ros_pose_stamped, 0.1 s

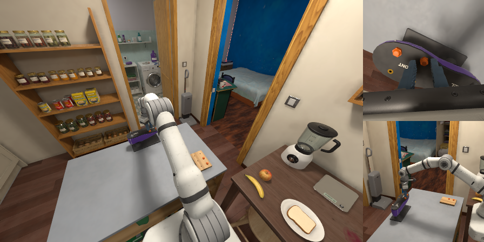R 749 10 175, 0 0 -100, -54 84 0, 25. Base. Camera 2 112 791, 71 -36 -61, -45 -89 0
pose: {position: {x: 0.7493, y: 0.0104, z: 0.1752}, orientation: {x: 0.284, y: -0.959, z: 0.001, w: 0.003}}
gripper: {position: 0.0250}
base: {forward: 0.0000, left: 0.0000, turn_left: 0.000}

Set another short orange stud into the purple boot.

pose: {position: {x: 0.7192, y: -0.0167, z: 0.1929}, orientation: {x: 0.378, y: -0.926, z: -0.002, w: 0.006}}
base: {forward: 0.0001, left: 0.0000, turn_left: 0.000}
